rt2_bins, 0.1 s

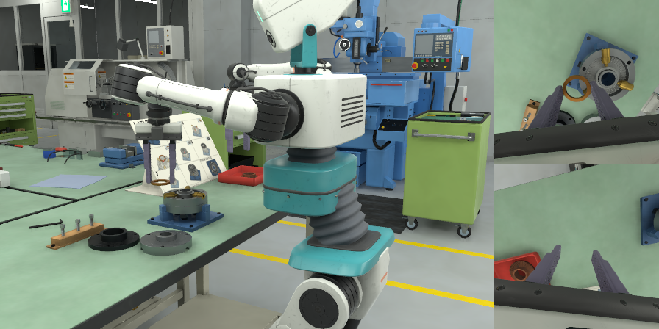R 424 -260 979, 0 0 -100, 35 94 0, 64. L 483 89 930, 1 1 -100, -86 -51 -1, 57. Base. Camera -457 1191 1256, 49 -85 -20, -86 -50 0

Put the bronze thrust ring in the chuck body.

0 128 128 128 128 128 128 126 113 119 127 128 128 128 161 128 128 128
